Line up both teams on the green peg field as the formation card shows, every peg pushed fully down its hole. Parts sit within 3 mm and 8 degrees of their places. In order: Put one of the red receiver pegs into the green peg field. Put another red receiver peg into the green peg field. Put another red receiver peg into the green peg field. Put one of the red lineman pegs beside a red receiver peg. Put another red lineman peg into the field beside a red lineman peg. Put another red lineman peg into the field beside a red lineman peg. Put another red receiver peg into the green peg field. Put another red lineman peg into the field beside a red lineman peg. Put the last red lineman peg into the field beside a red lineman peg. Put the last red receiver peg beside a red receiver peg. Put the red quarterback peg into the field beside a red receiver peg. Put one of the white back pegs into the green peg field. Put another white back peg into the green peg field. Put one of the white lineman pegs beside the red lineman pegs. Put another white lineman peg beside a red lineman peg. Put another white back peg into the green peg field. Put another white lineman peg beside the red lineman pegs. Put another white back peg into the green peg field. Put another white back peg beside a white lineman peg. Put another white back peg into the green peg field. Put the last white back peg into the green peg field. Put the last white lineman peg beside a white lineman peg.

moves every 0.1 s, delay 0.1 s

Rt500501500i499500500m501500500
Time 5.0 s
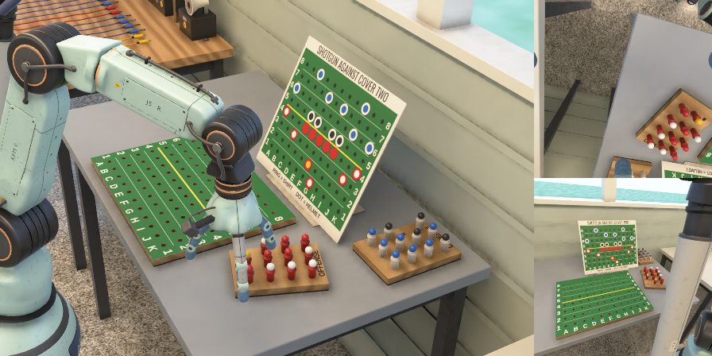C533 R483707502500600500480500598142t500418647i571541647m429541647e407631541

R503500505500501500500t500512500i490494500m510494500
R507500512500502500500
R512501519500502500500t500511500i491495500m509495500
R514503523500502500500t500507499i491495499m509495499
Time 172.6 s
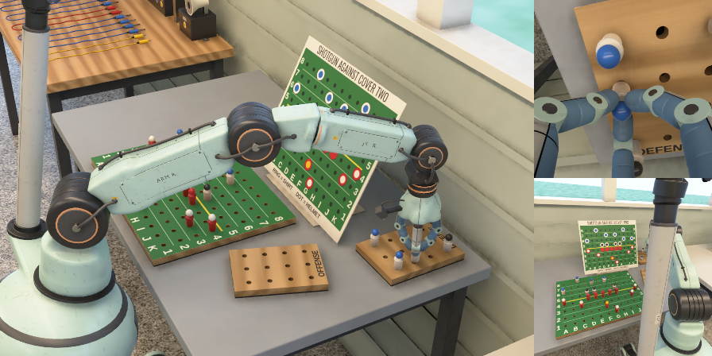C533 R579756575504600500523499597009t500488645i510505644m488507645e491682569

hold
R499484500
R496467501
R487460504
R476463508
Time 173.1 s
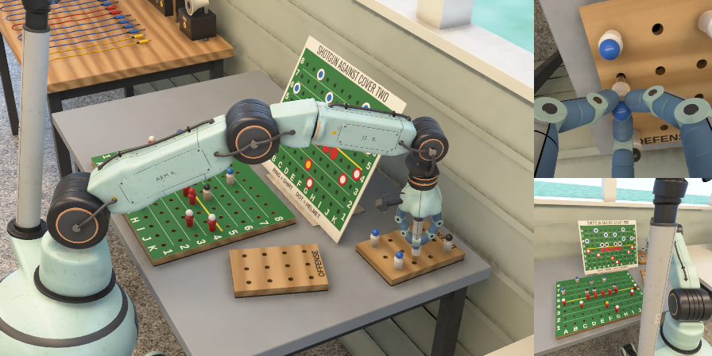C533 R578747575504600500523499597009t500488645i510505644m488507645e488676569

R464475513501500501500
R455486517
R451495519
R450498519501500501500
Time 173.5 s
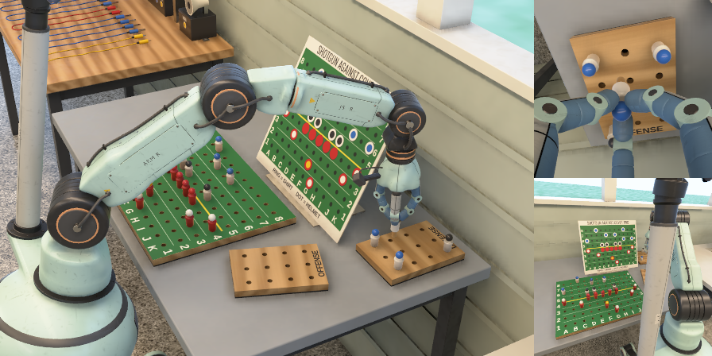C533 R562738582504600501523498597009t500488645i510505644m488507645e473656572

R450500520
R451500521
R453500522i472487478m530481474
R453500523501500502500
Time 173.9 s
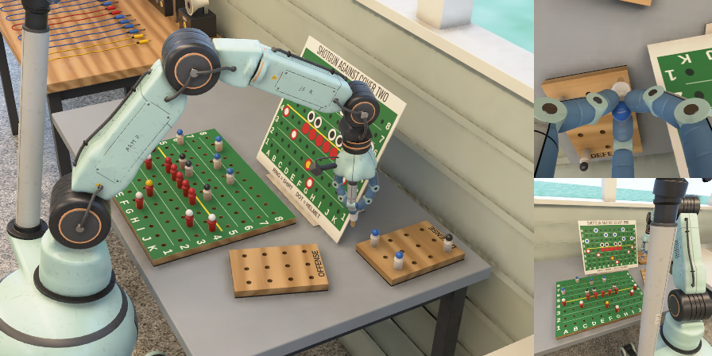C533 R540737591504600502523497597009t500488645i510505644m488507645e457643574

R453500524
R453500525
R454499525501500501500
R454499526
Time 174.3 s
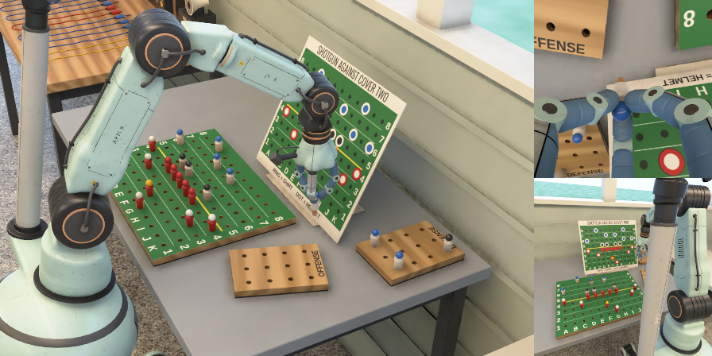C533 R517738603503600503523496597009t500488645i510505644m488507645e443635574

R455500526501500501500
R455500528
R455500529501500502500
R456500529502500502500t499524484i472487479m530480474
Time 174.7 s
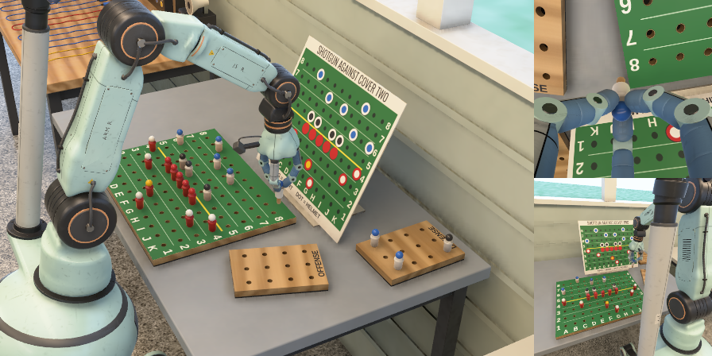C533 R500738613503600504523496597009t500488645i510505644m488507645e433631573

R457501530
R459502530
R464503526501500501500
R472502521
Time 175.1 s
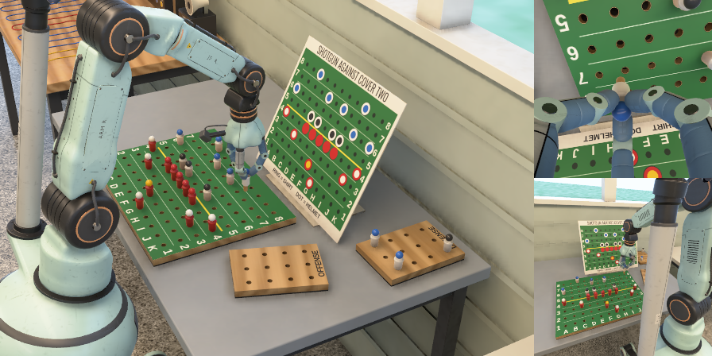C533 R480738627502600505523494597009t500488645i510505644m488507645e427629572

R485501512
R496501504501499501500
hold
R500500500
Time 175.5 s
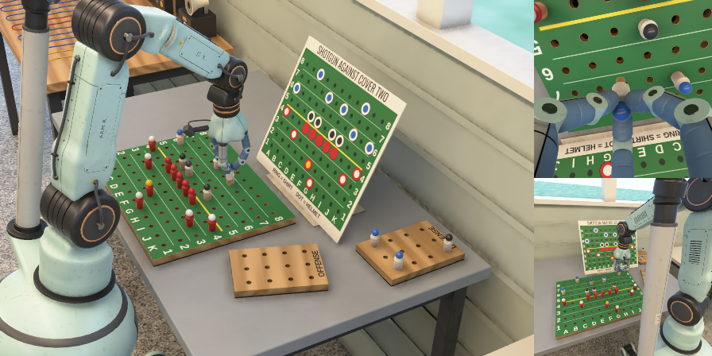C533 R476739630501600506522494597009t500488645i510505644m488507645e427629572

hold
Rt499524484i472488480
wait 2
R500500501
hold
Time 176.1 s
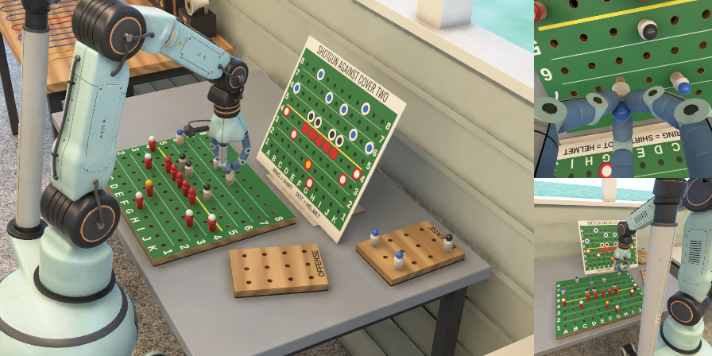C533 R476739630501600506522494597009t500488645i510505644m488507645e427629572

R500500500
hold
R499508500499500499500
R498524501498500497500
R498532501
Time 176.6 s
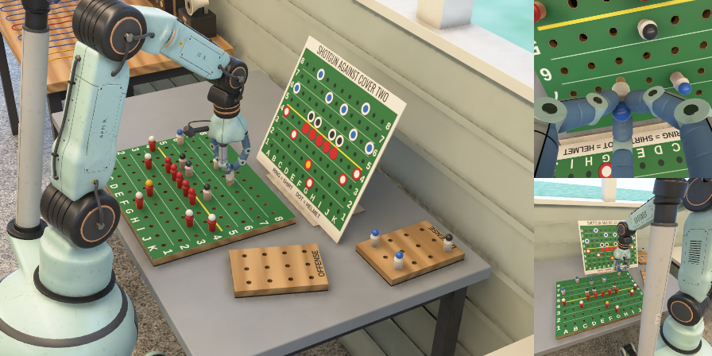C533 R476741630502600505522494597009t500488645i510505644m488507645e428630574

R499530500t499524484i473488481m530480473
R500528500500500499500
R500530500
R500524500
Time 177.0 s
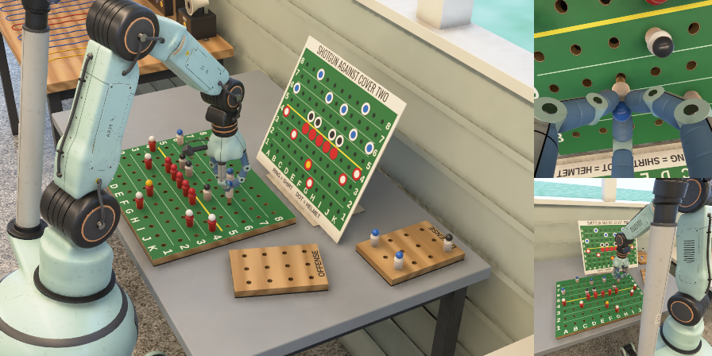C533 R476756631504600504522495597009t500488645i510505644m488507645e434633580

R500514499t499524485
Rt500523485i471484476m531483475
hold
hold
R500505499t500512493i484491490m517490489
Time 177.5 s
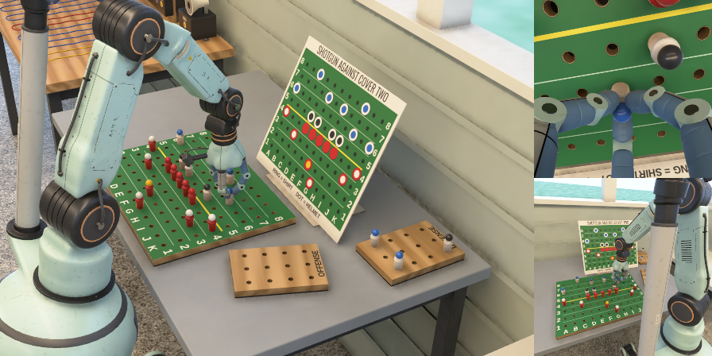C533 R475757630504600505522494597009t500488644i509505644m488507645e434633580

R500501499t500501500i499500500m501500500
R500500499t500498500i502501500m498501500
Rt500496500i503502500m497502500
Rt500493500i506503500m495502500
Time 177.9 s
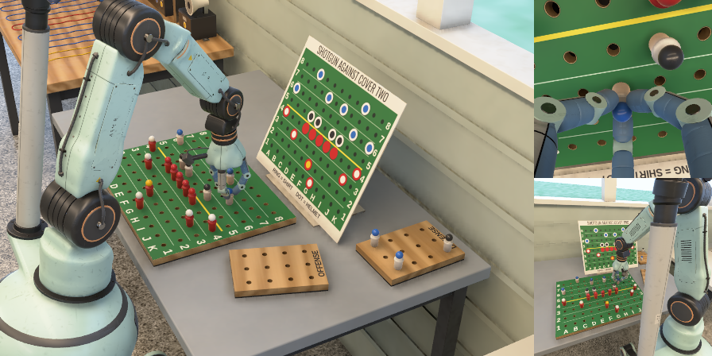C533 R475757630504600504522495597014t500486645i512507644m485509646e434633580

Rt500491501i508504501m495503500
Rt500494502i507504502m496502501
R500497500
R501484500
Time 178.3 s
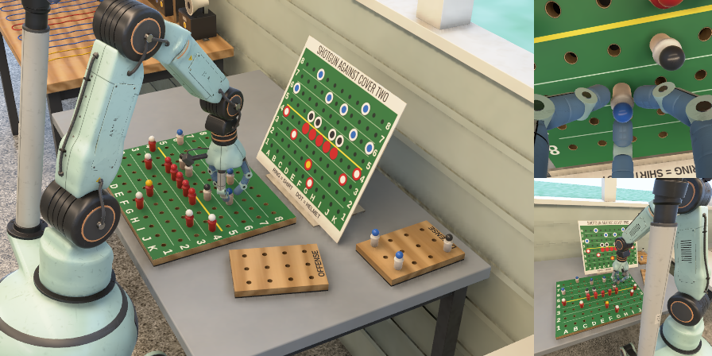C533 R475757630504600504522495597028t500478646i518510645m481511646e434633580

R505471497
R517471485
R530480473499498501500
R539490467
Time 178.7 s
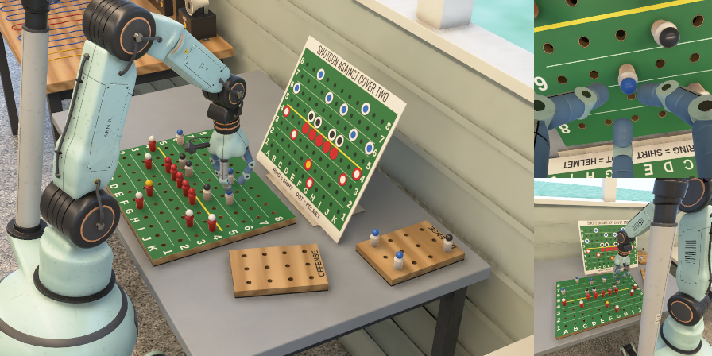C533 R482746624503600504521495598029t500478647i519511646m480511646e430631574

R542497466499498500500
R542500466499498500500
R542500466499497500500
R543500468
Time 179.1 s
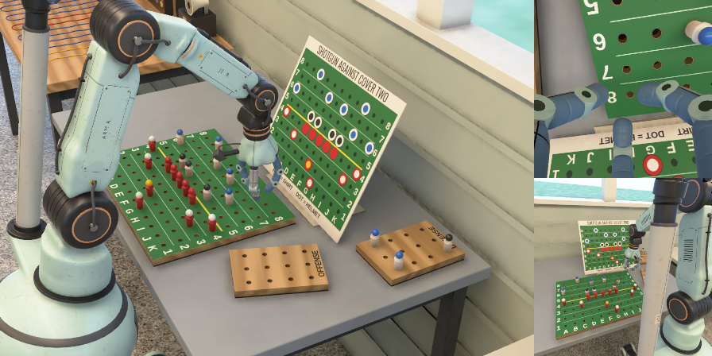C533 R498745611502600504518496598029t500478647i519511646m480511646e436633574

R543501469499498500500
R545501470498498500500
R545501471498498500500
R546500471499498499500
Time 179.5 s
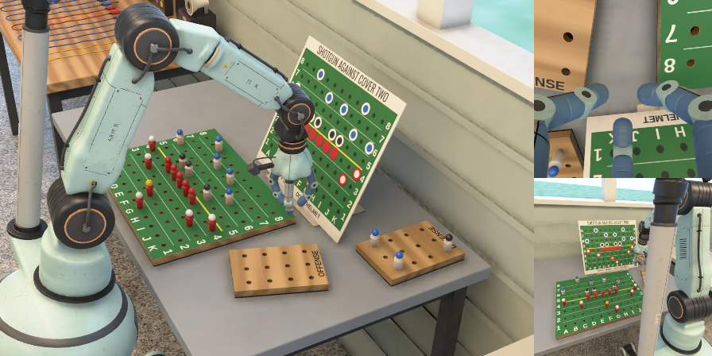C533 R517745598501600503515497599029t500478647i519511646m480511646e448637574

R545500472499497499500
R546501472499497500500
R547501474499498500500
R548501475499498500500
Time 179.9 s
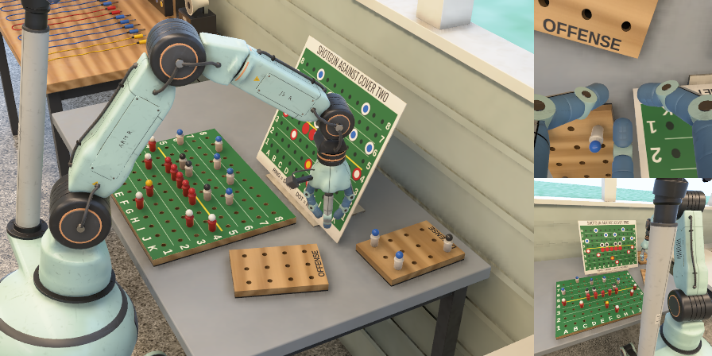C533 R537745585500600502511498599029t500478647i519511646m480511646e461646572

R548502476499498500500
R547504477499498499500
R546506478499498499500
R541507482499498500500
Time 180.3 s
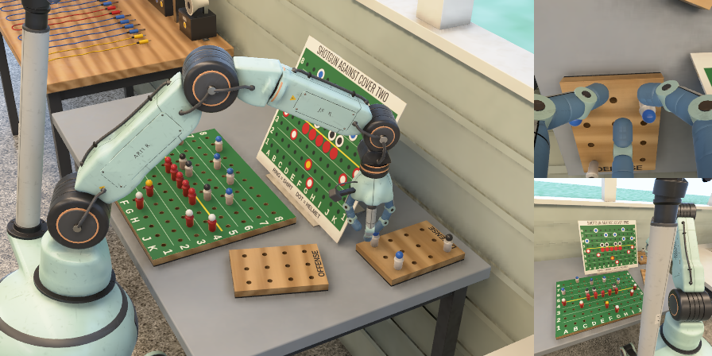C533 R557746575500600501508499600029t500478647i519511646m480511646e477660569

R532506487500498500500
R518504492
R506501497500499499500
hold
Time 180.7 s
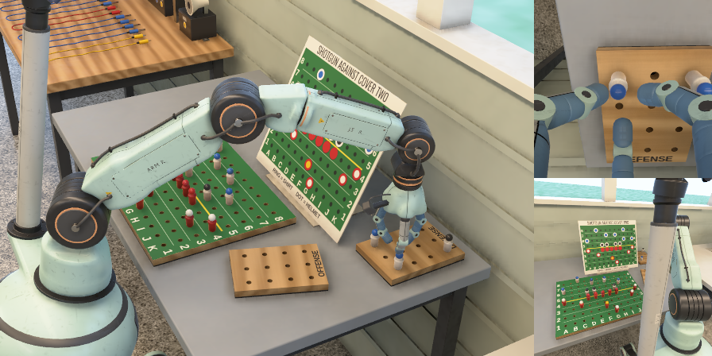C533 R569748570499600500505500600029t500478647i519511646m480511646e484669567

hold
R501510500
R503519500t500506500i496498500m505498500
R502519500t500511500i491495500m510494500
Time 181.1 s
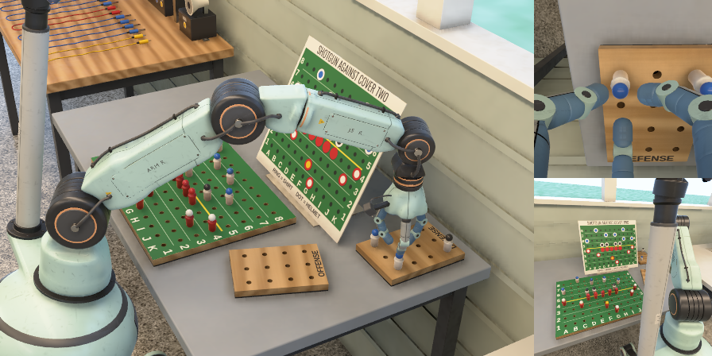C533 R569752570500600500505500600028t500479647i519511646m481511646e485670567

R501514500i490495500
R500508500t500507497i492495496m509495496
Rt500515491i481489487m519489487
Rt500523485i472484478m528484478
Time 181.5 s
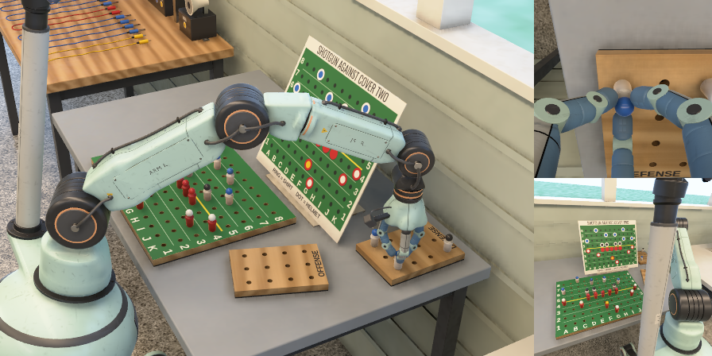C533 R570756570500600500505500600010t500487646i512507645m489506645e486672567

Ri472484479
R499497500t500524485i470482475m529486477
R499483500t500524484i470481475m530486477
R498469501m530487477
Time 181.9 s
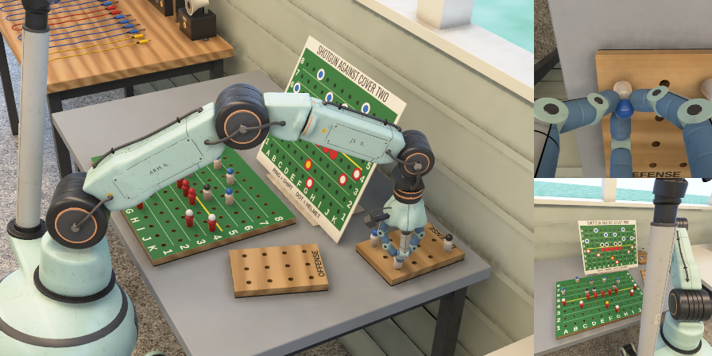C533 R569753570500600500505500600009t500489645i511508645m489504645e485671567

R489461506500497500500
R477463512500494500500
R465474518501492501500
R457487522501492501500i471480475
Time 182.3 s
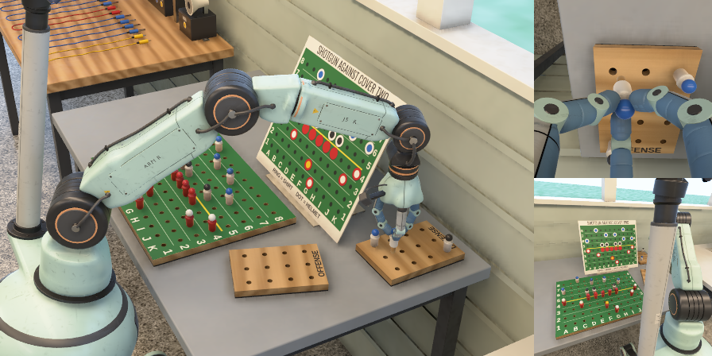C533 R563739573500600500499500600009t500489645i511508645m489504645e476658569

R453495523501492501500
R452499524501493501500
R452500524501493501500i471479475m531488477
R453500524501492501500
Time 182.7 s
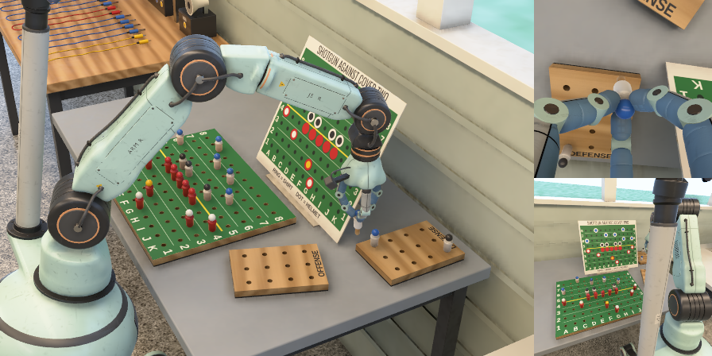C533 R542738584500600502488498599009t500489645i512508645m489504645e460644572

R453499524501492501500
R452499524501492501500
R453500524501492501500
R453500524501492501500
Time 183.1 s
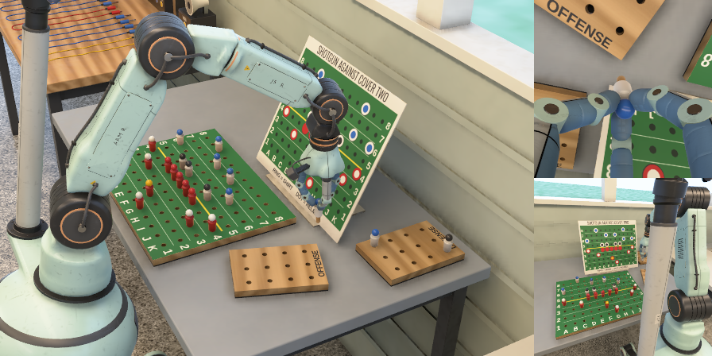C533 R519738596499600503474497597009t500489645i512508645m489505645e445636573

R453500523501493501500
R452500524501493501500
R453501524501492501500
R454502523501492502500i471478474m531489477
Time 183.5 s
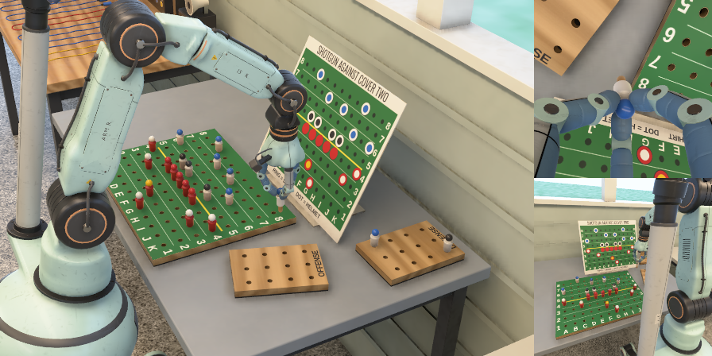C533 R501738605499600504465496594009t500489645i512508645m489505645e432631572

R460502520502492502500
R469502515502493501500
R483501509501496501500
hold
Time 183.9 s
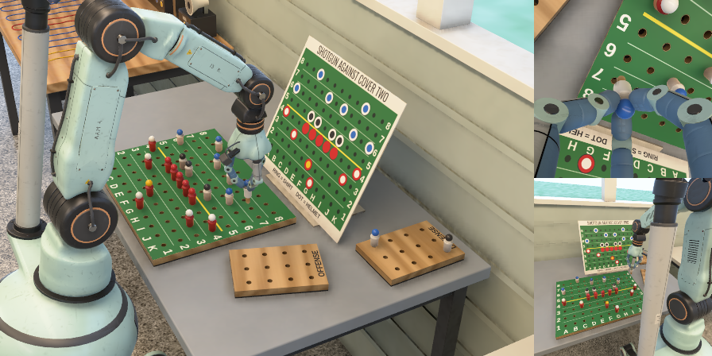C533 R485739612497600505455494589008t500489645i512507645m489505645e426629570

hold
R500500500
R500503500t500523485m531490478
R501516499
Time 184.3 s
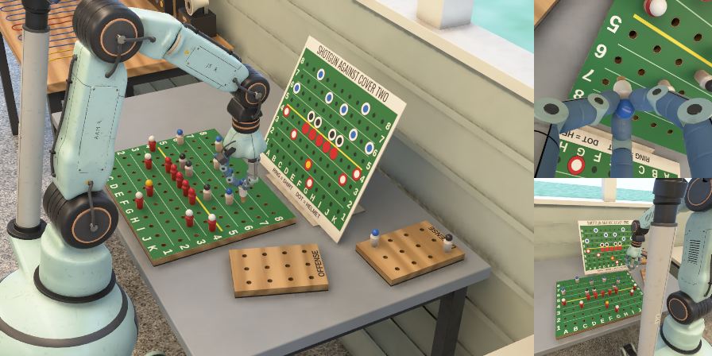C533 R485739613496600505455494589008t500489645i512507645m489505645e427629570

R501530499501500501500
R501532499
R501528500
R500528500
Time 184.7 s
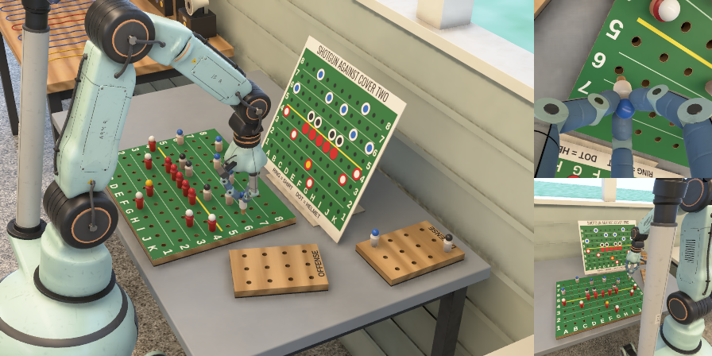C533 R485750612495600506455492589008t500489645i512507645m490505645e434632574

R500528500
R499519499i471477473m531491478
Rt500524485i469482475m529484476
hold
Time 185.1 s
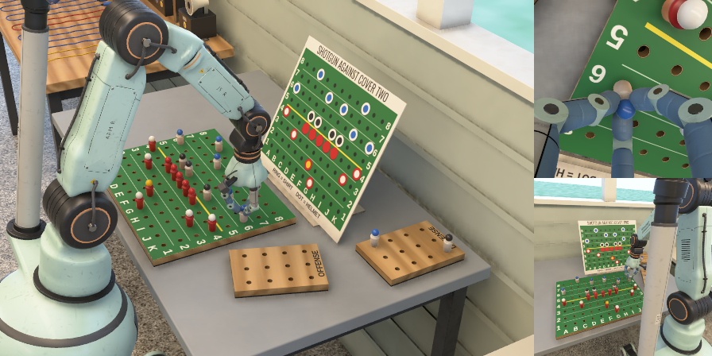C533 R485757612496600507455492589008t500489644i512507645m490505644e437633576

hold
R500505500499500500500t500512493i483490490m516491490
R500501500t500499500i500499500m501500500
R500500500t500498500i502501500m499501500
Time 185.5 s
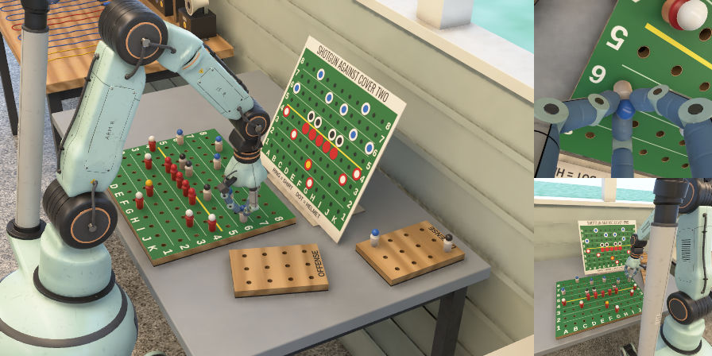C533 R485757612496600506455493589009t500489645i512508645m489505644e437633576

Rt500496500i503502500m497502500
Rt500493500i505503500m494504500
Rt500491501i506503501m493505501
Rt500492502i504502501
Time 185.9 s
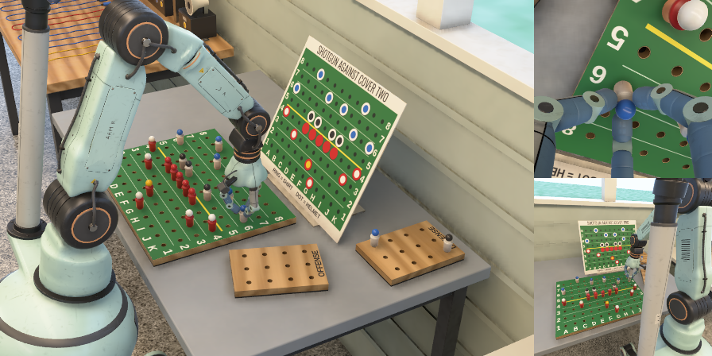C533 R485757612496600506455493589019t500483645i516510645m485508645e437633576

R500497500t500496502
R501484499m498501501
R504471497
R517472486
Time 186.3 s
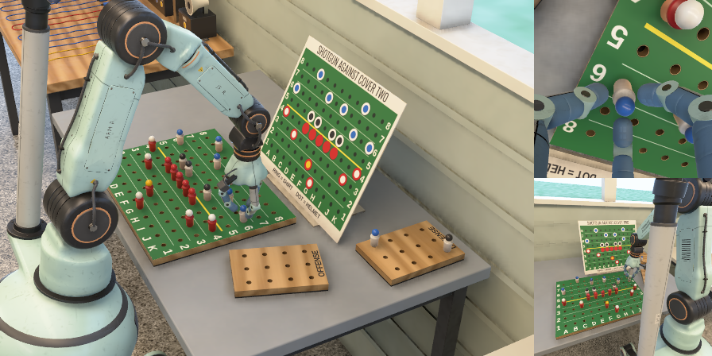C533 R486753612496600506455493589029t500477647i519512646m481511646e433631573

R531480474501501500500
R539490468
R541497468501501500500
R542500469501502500500
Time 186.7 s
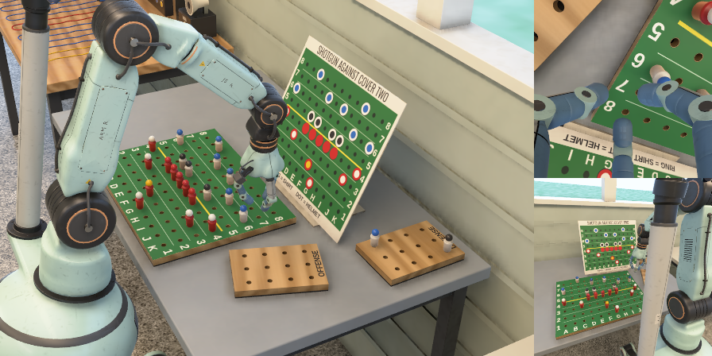C533 R499745601495600508456491589029t500477647i519512646m480511646e437632572

R544501469501502500500
R544501471
R545501473500501500500
R546501477501502500500
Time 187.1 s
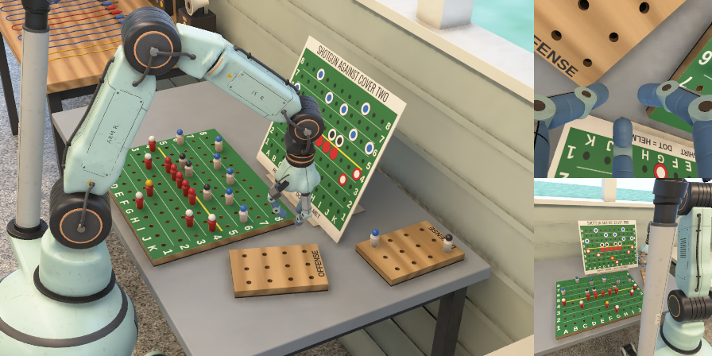C533 R520745587495599509458489590029t500477647i519512646m480511646e450638571

R548501480
R550501484501502499500
R551502491
R551504502501501500500
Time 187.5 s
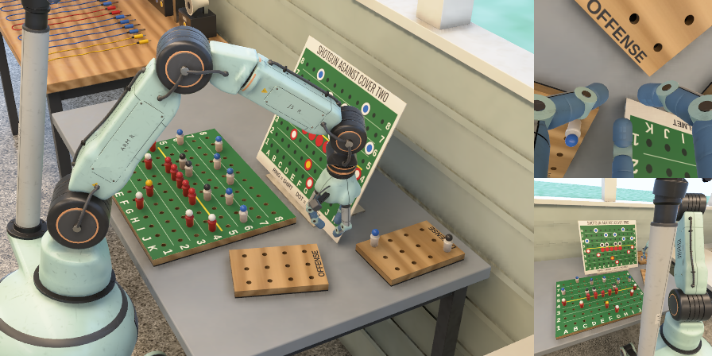C533 R539745580495599511461488591029t500477647i519512646m480511646e466649569

R547506513501502500500
R537507521501502499500
R525506523501501499500
R513503515501501499500
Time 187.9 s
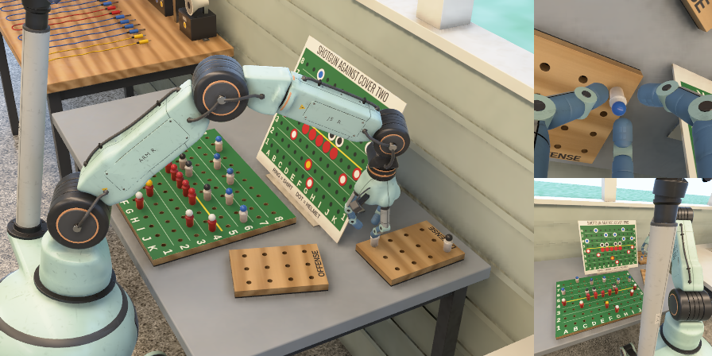C533 R557748586494599512462486592029t500477647i519512646m480511646e478662571

R504501505
hold
hold
R500510502500500501500
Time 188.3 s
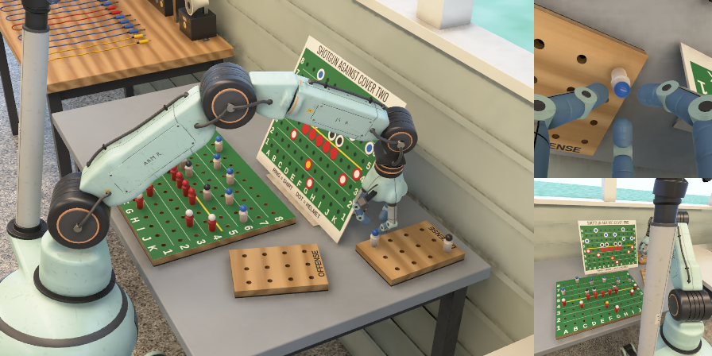C533 R559748588495599513463486592029t500477647i519512646m480511646e479663572

R500519503499500502500t500507500i496497500m505497500
R500520503t500512500i491494500m510494500
R500513502t500508500i491494500
R499507501t500507497i491495496m510495496
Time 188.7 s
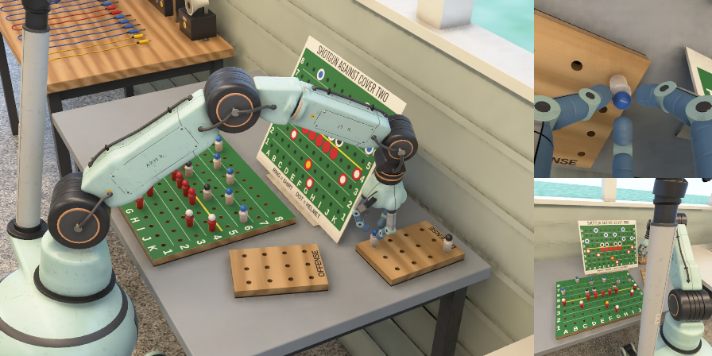C533 R559755590493599512463486592016t500485647i515508647m485508647e481666573

R500503500t500515491i481489488m519489487
Rt500521487i475486482m525486481
Rt500521488i474486482m526486481
R500497499t500524485i470484476m530484476
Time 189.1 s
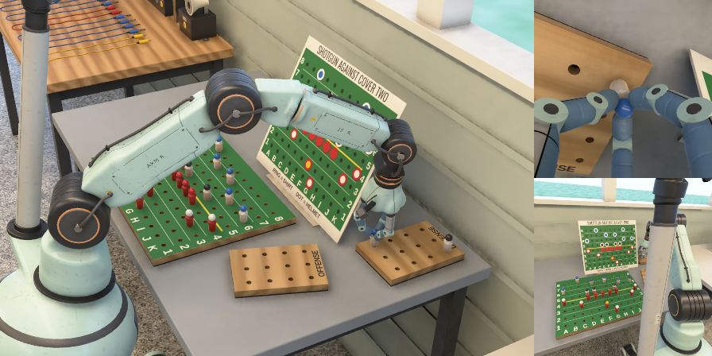C533 R559756590493599512463486592010t500488645i512507646m488506646e481667573

R501484497
R501470495
R492462491500503500500t500522486i471483477
R480462489499507500500t500520487m529485477
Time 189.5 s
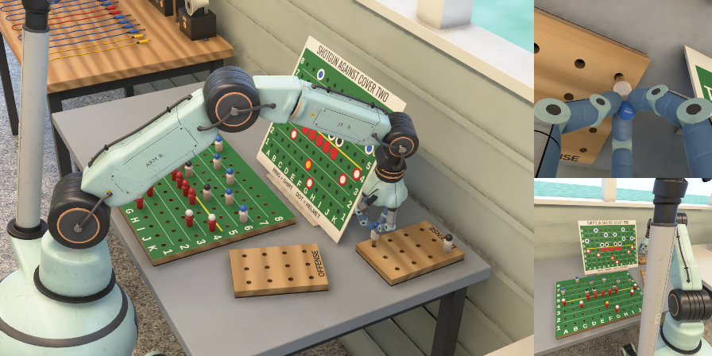C533 R559748588494599512464486592009t500490644i512507645m488506646e478662571

R465473491499509500500
R455486497499509500500
R452494508498509500500
R452498518498509500500
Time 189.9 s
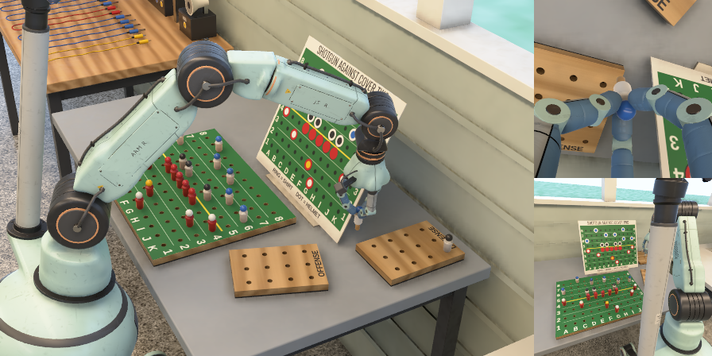C533 R543738585496599512476488596009t500490644i512507645m488506645e462646571

R456500527499509501500
R459500532499509501500
R461500535499509501500
R463500538499509500500t500519488m530485477
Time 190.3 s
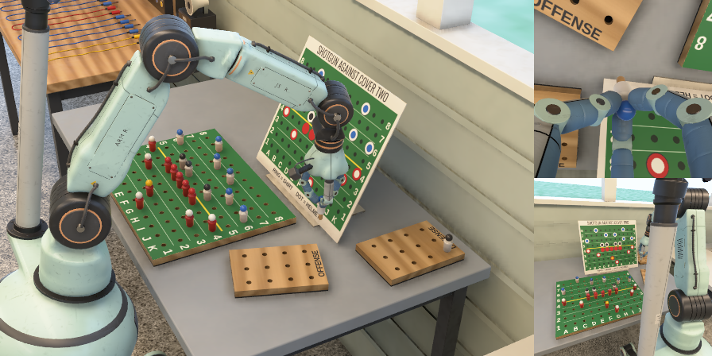C533 R524738598498599510490490599009t500490644i512507645m488506645e448638574

R466500539499508500500
R468500540499508501500
R468500542499509501500
R470500543500509500500
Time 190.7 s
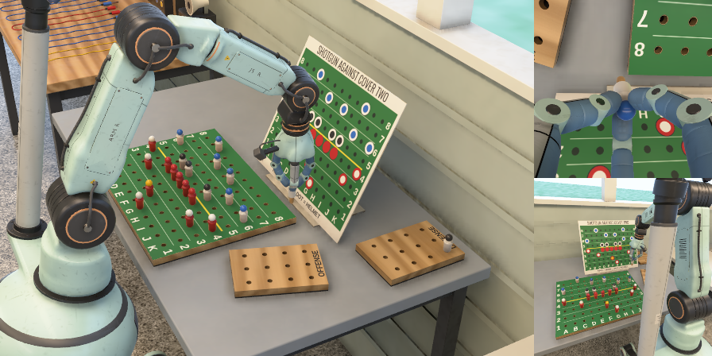C533 R510738614499600508503492600009t500490645i512507645m488506645e441635576

R470501543500509500500i470484477m530486477
R472502542499509501500
R477503537499509501500
R482503530500509500500
